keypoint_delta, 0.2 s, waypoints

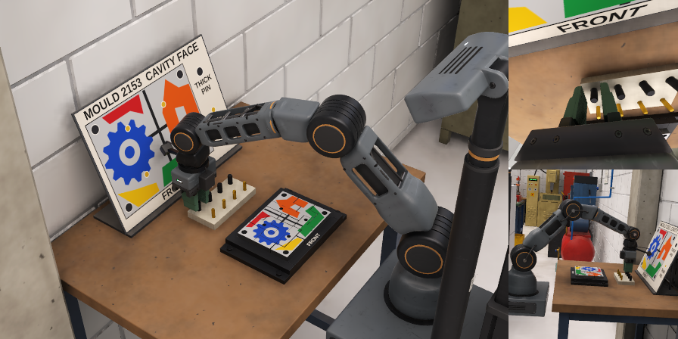R -158 1120 1325, -1 100 0, 60 1 80, 25. Base. Camera 1165, -1 62 79, 100 2 0

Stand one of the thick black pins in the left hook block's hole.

R500504500503500505496500495 B500500500
